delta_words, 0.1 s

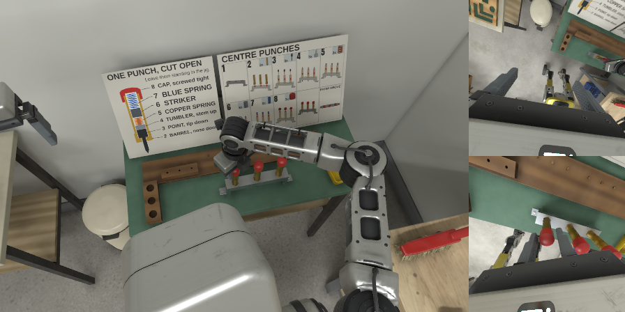R 0 877 411, 0 100 0, 74 0 67, 37. L -367 484 270, 0 100 0, 95 0 31, 110. Base. Camera 1024, 0 89 46, 100 0 0

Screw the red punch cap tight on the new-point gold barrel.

R right 0 ccw 2 L right 0 B500500500
